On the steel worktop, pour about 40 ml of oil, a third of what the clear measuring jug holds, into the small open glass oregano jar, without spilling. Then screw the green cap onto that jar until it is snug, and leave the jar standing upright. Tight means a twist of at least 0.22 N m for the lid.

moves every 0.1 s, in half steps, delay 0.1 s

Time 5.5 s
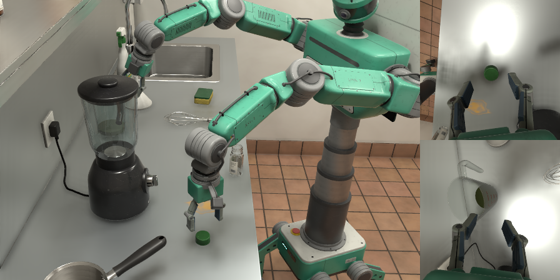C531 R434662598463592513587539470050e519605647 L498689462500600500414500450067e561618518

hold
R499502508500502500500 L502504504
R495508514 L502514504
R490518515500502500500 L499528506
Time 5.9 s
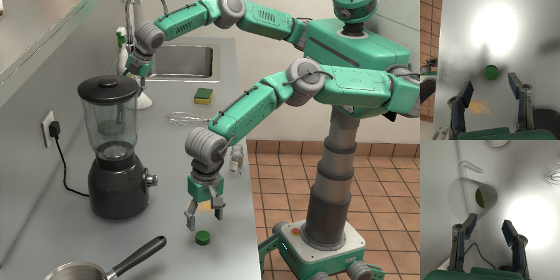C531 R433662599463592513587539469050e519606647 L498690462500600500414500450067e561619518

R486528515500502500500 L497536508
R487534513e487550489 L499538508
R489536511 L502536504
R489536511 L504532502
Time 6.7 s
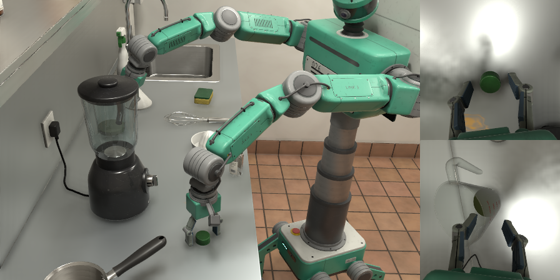C531 R427676602464592514587539468051e516617645 L496704463500600500414500450067e560627517

hold
hold
R506496505500502500460 L504496502500500500464
R506496505500502500460
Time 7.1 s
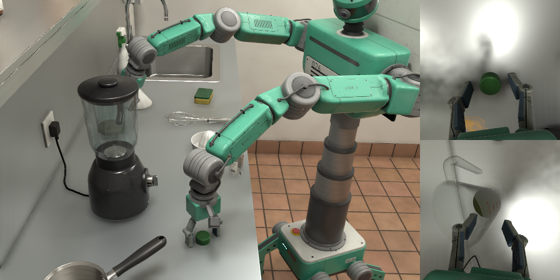C531 R427676602464592514587539468050e516617645 L496704463500600500414500450067e560628517

R506498503500500500460
hold
R506496503500500502460
hold
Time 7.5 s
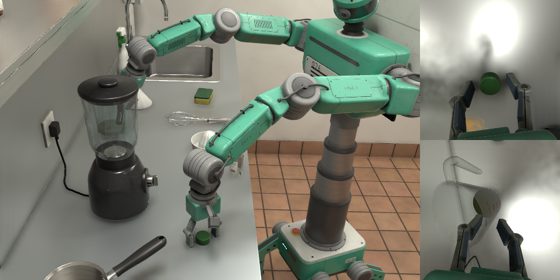C531 R427676602464592514586539468010e516617645 L496704463500600500414500450041e560628517

R506496505500500500500
hold
hold
L506496503500500500490
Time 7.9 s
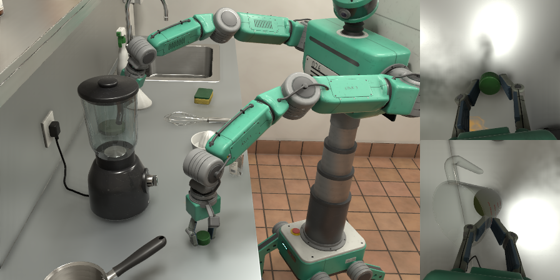C531 R427676602464592514586539468006e516617645 L496704463500600500414500450038e560628517

hold
hold
hold
R506492503 L502490502
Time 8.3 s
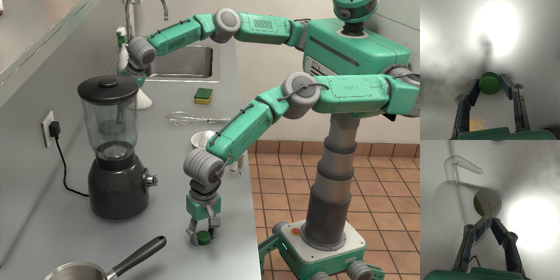C531 R427676602464592514587539468006e516618645 L497704463500600500414500450038e560627517

R506488503 L504480502
R506476503 L504462502
R506466505 L506448503
R506460505 L506442503
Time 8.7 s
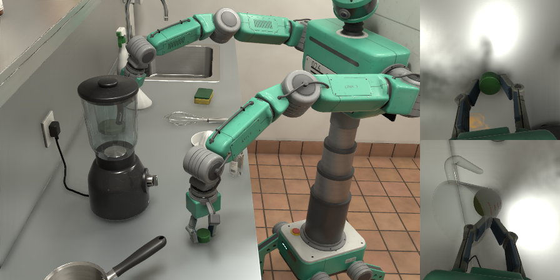C531 R427674602464592514587538468006e516616644 L496699463500600500414500450038e560624518

R508462503 L504444502
R506472503 L504460502
R506482505 L504472502
R506490505 L504486502
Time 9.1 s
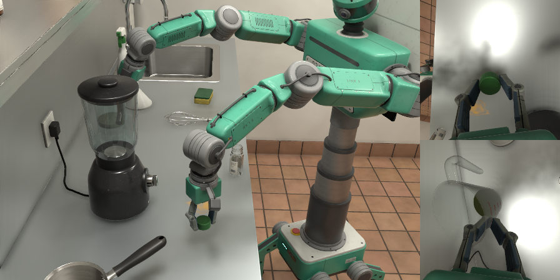C531 R427668602464592514587538468006e517615643 L497690463500600500414500450038e561619518

L504492502
hold
hold
hold
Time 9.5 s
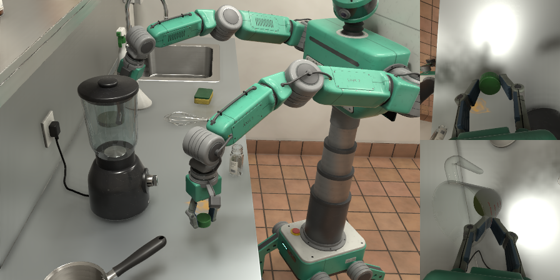C531 R426667602464592514587538468006e517615643 L496689463500600500414501450038e561619518

hold
hold
R510496505
hold
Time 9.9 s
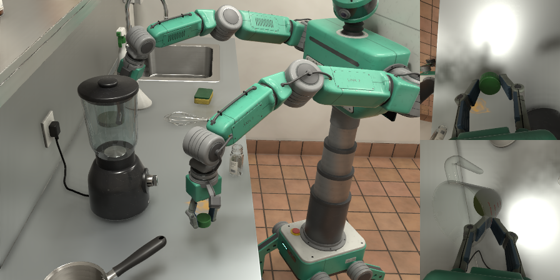C531 R426668602464592514587538468006e517614644 L496689463500600500414500450038e561619518

hold
R508494505500500502500
hold
R508492503500498502500 L506494505
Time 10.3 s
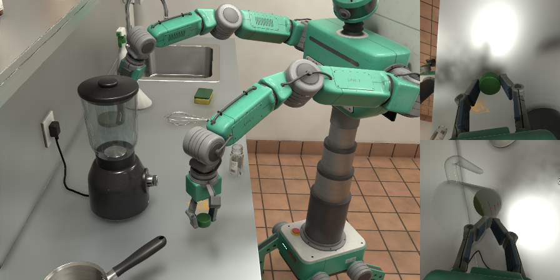C531 R427668602464592514586539468006e517613645 L496689463500600500414500450038e561619518

R510490499502496502500 L509490509500504500500
R515484495502490502500 L517486514500510500500
R519478490502484502500 L524480521500514500500
R523470486500478500500 L532474525500518500500
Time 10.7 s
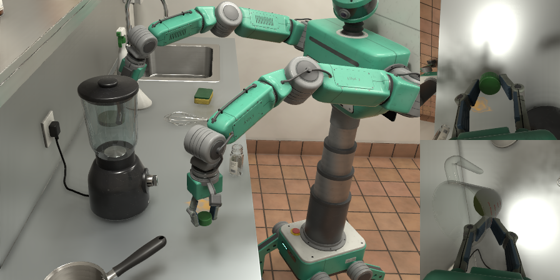C531 R428665601462592512588540474006e517610647 L499687465500600501411501455038e561615523

R528464483502474500500 L535468532500524500500
R532458479502468502500 L537468534500526500500
R535456473502464502500 L539468534498526500500
R537454474502462500500e505482515 L539470532500526500500e516454526
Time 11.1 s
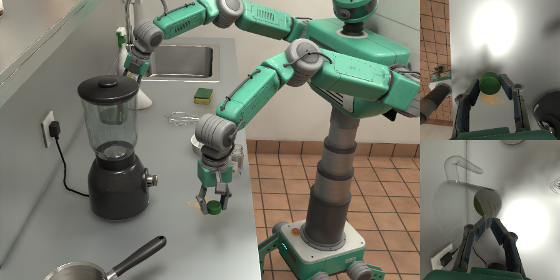C531 R434658596460592504592540495006e519601652 L506682472500600500404500472038e562605533

R539454472504462500500e503486512 L537472532500528500500e521448514
R541458472504462502500e505482513 L537474532500528498500e523450510
R543462470504462504500 L537476534500526498500e525452513
R545466470505462507500 L539478534500526500500e525454509
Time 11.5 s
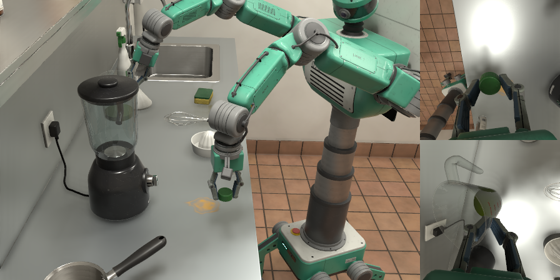C531 R441651590460592496590540518006e521596656 L512677478500600500401500489038e568592538

R547468471507462507500 L539480532502526500500e528454505
R549472471507462507500 L539484532502526500500e528458501
R549476471507462509500 L537486532500526500500e528458497
R551482469507464511500 L537490532500526500500e529460495
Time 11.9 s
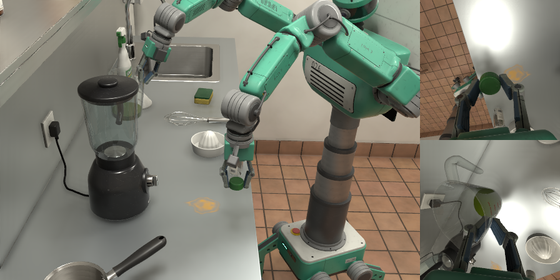C531 R450646584458590490579542544006e523590660 L520674484500600500400500508038e575581540

R553484469507464513500 L537490532500526500500e529462491
R557492470509464513500 L537494532500528498500e529466487
R557496470509466515500 L537496532500528498500e532468485
R557502470506468517500 L537500532502526500500e530470483
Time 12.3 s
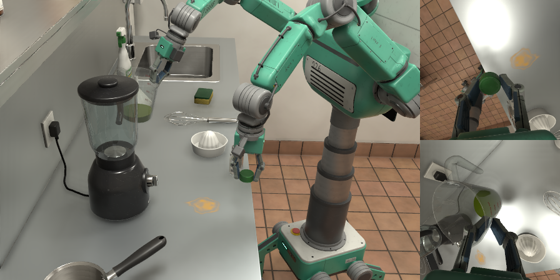C531 R461644577454587483561545566006e526585662 L527673491500600500404500527038e583572539

R559506470506468519500 L537502532502526500500e530472481
R561512470506468521500 L539502532500526500500e526476482
R561514470506468523500 L537506532500526500500
R562516468506470525500 L537508532500526500500
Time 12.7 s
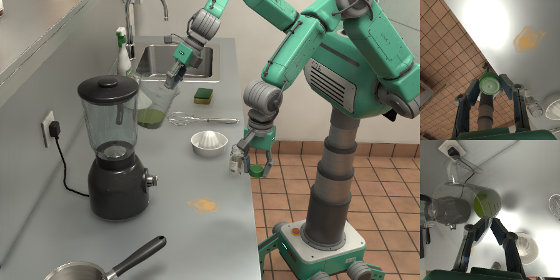C531 R473647571447581476537548579006e529580662 L534674498500600500411500545038e590566536

R563518468503472526500 L537510532500526500500
R563522468503474526500e519484472 L537510534500526500500
R563522468501476528500e517490468 L539512534500526500500
R563524470501478530500e516494459 L535512530500526500500
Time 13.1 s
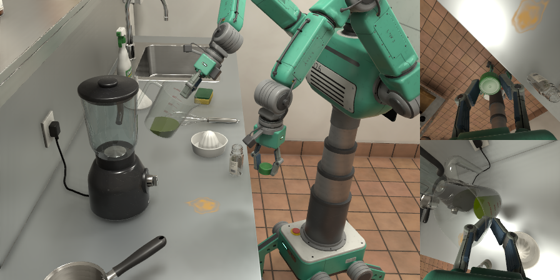C531 R487652563437569465508550586006e534576656 L543677505500600500423500563038e594562537

R565526470501480534500e515502453 L531512527502522498500
R563528468499480534500 L524508522502518500500
R562530468497480532500 L519506516500512500500
R555526471497482532500 L511500509500506500500
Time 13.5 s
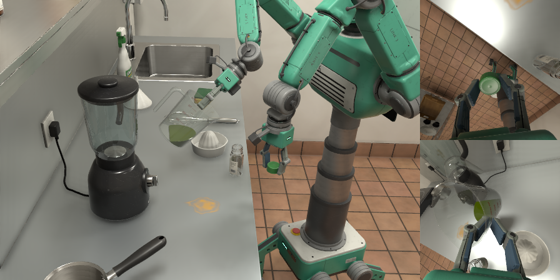C531 R500659556428553455483550585006e537577646 L548680509500600500432500573038e597561537

R549524477497486530500
R540524482498488524500
R531522487498490520500
R521518492497494514500
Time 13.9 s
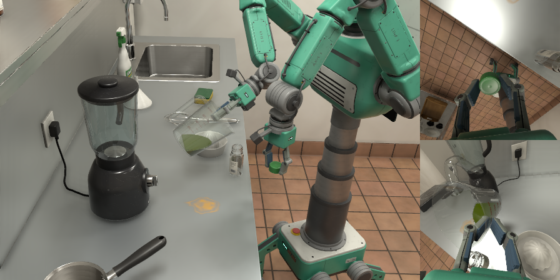C531 R508665551424539448467546582006e539581636 L548680510500600501432500574038e597561537

R512514497497498510500
R504508502497500508500
R502504504
R502500504
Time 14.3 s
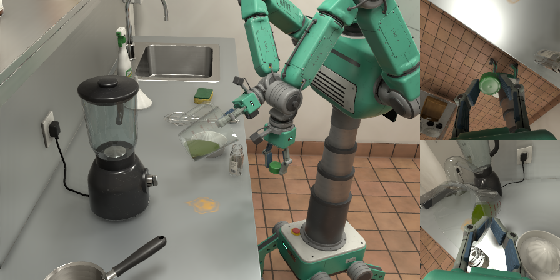C531 R510668551423534447464545581006e538584632 L548680510500600501432500574038e597561537

hold
hold
hold
R502496502498500504500
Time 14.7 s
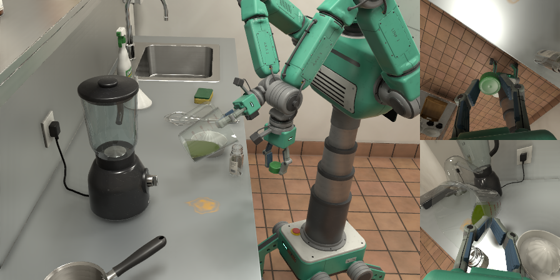C531 R510668551423534447464545582006e538584632 L548680510500600501432500574038e597561537

L500498502
hold
hold
L502496504
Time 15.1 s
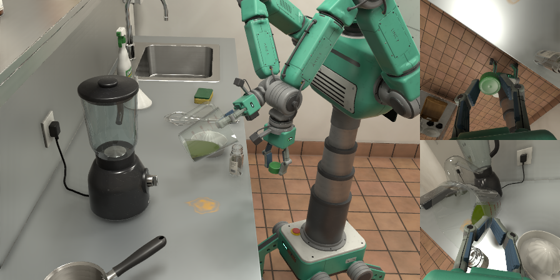C531 R510668551422533447463545581006e539584632 L548680510500600501432500574038e597561537

R502494504
hold
hold
hold
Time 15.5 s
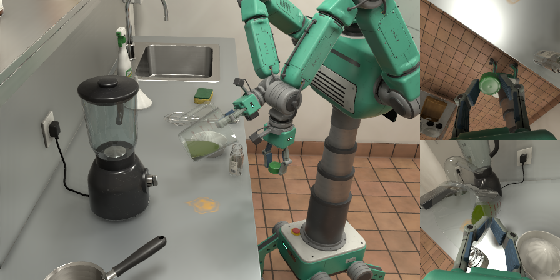C531 R510668551422533447463545581006e539584632 L548680510500600501432500574038e597561537

hold
hold
hold
hold
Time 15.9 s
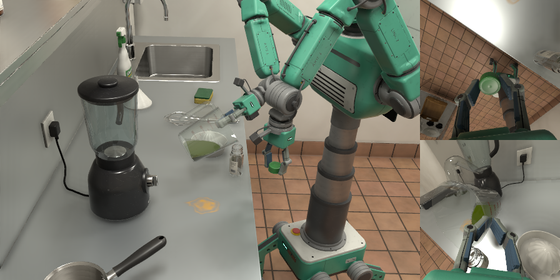C531 R510668551422533447463545581006e539584632 L548680510500600501432500574038e597561537

R502496502
R502498502497500506500
R502500502497500510500
R504500504497498512500
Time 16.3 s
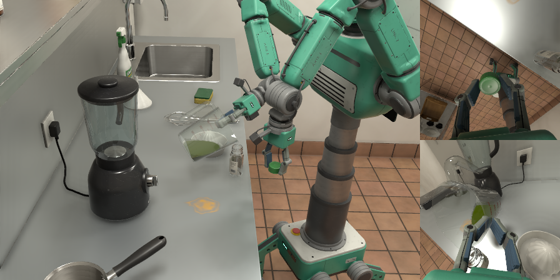C531 R510668551422531446462545581006e539585631 L548680510500600501432500574038e597561537

R502500504499498512500
R502502504499500512500e497516486
R502500502497500512500
R504498502497500510500
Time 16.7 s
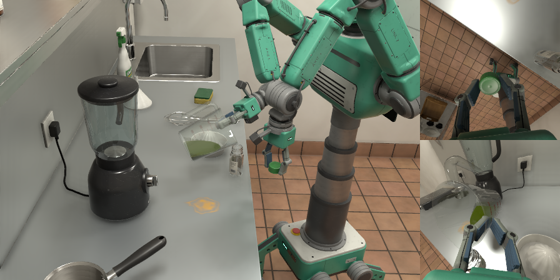C531 R510670551420525446458542581006e539587628 L548680510500600501432500574038e597561537

R504496504497500510500
R504496504497500508500
R504496504497500506500
R504494502497500506500
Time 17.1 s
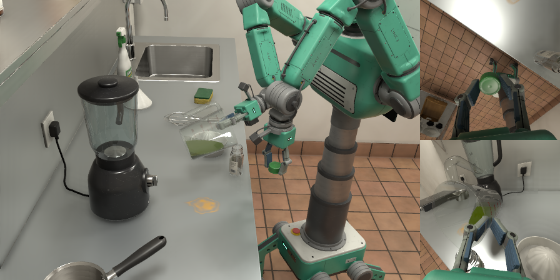C531 R510670551419520445456540580006e540588626 L548680510500600501432500574038e597561537

R504496502497500506500
hold
R502494504498500504500
hold
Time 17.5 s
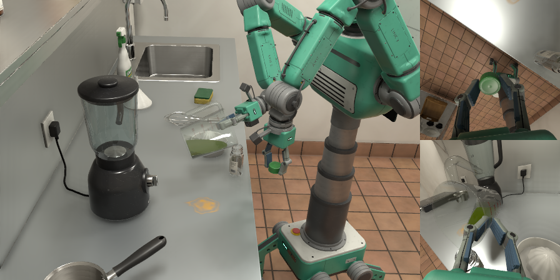C531 R510670551418518445455540580006e540589625 L548680510500600501432500574038e597561537

R504494504498500504500
hold
R504496502498500504500
R502496502498500504500
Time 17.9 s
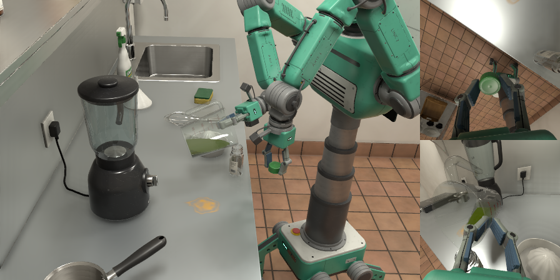C531 R511669551418516445454539580006e540589624 L548680510500600501432500574038e597561537

R502496502498500504500
R502494502
hold
hold
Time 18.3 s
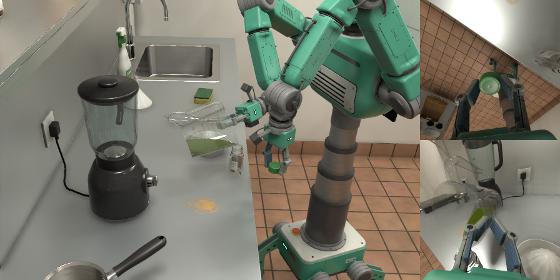C531 R511669551418515445454539580006e541589624 L548680510500600501432500574038e597561537

R504496504498500504500
hold
R502496502
hold
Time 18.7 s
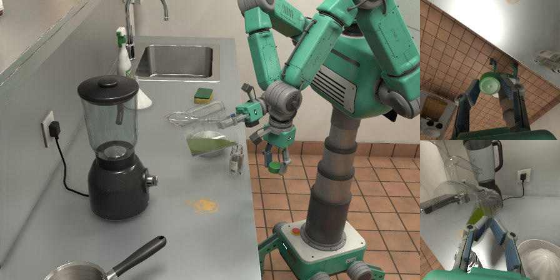C531 R511669551418514445453539579006e541590623 L548680510500600501432500574038e597561537

hold
hold
hold
hold
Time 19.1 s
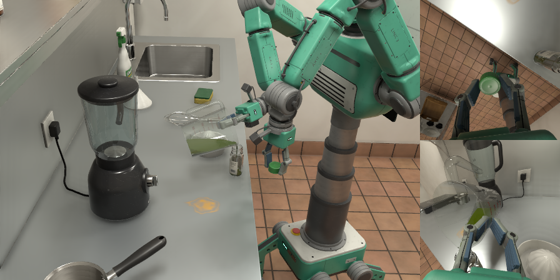C531 R511669551418514445453539579006e541590623 L548680510500600501432500574038e597561537

R504496502500500504500
hold
hold
R502494504
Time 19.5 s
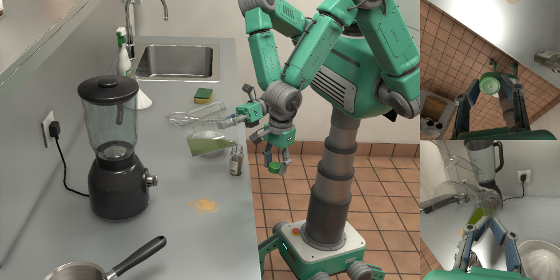C531 R511669551418513445453538580006e541590623 L548680510500600501432500574038e597561537

hold
R502494504498500502500
hold
R502496502
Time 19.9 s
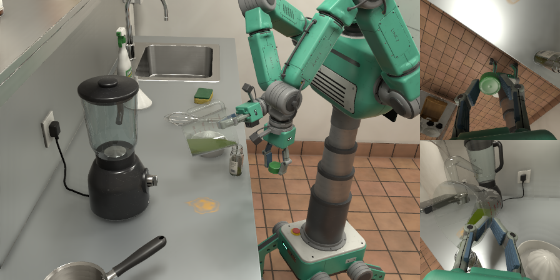C531 R511669551417513445453538580006e541590623 L548680510500600501432500574038e597561537

R502496502498500502500
hold
hold
R502496502498500502500
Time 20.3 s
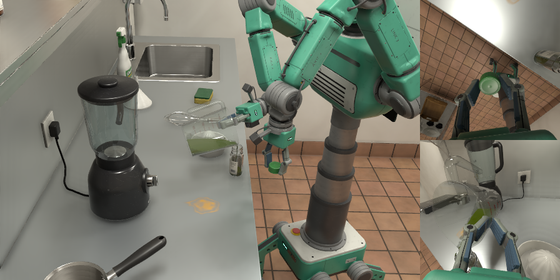C531 R511669551417512445453538579006e541590623 L548680510500600501432500574038e597561537

hold
hold
R502494504498500504500
hold
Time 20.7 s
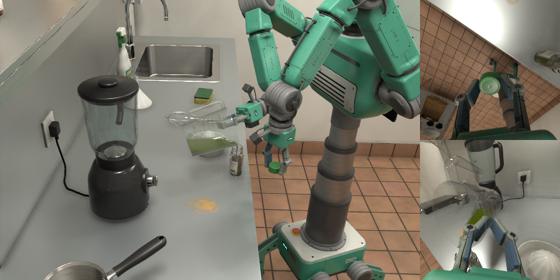C531 R511669551417511445452538579006e541590622 L548680510500600501432500574038e597561537

hold
hold
hold
hold
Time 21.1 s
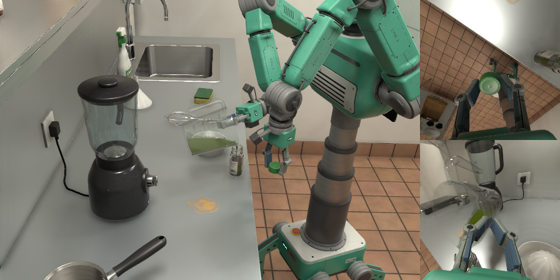C531 R511669551417511445452538579006e542590622 L548680510500600501432500574038e597561537

hold
R504496502
hold
hold
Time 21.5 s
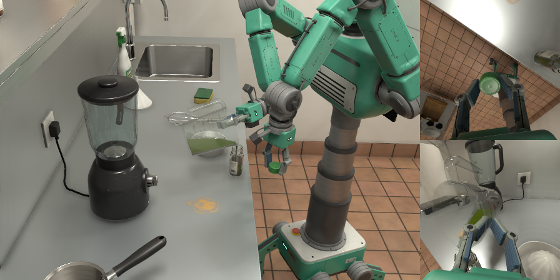C531 R511669551417511445452538579006e542590622 L548680510500600501432500574038e597561537

hold
hold
hold
hold
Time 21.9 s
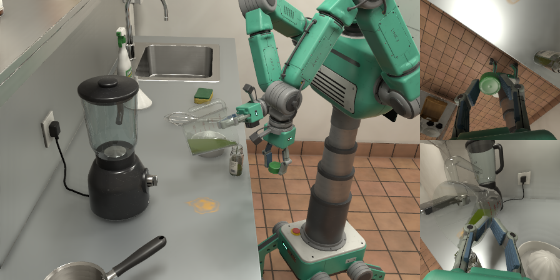C531 R511669551417511445452538579006e542590622 L548680510500600501432500574038e597561537

hold
hold
hold
R498496502
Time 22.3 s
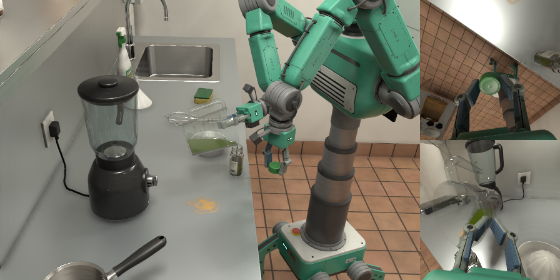C531 R511669551417511445452538579006e542590622 L548680510500600501432500574038e597561537

hold
hold
hold
hold
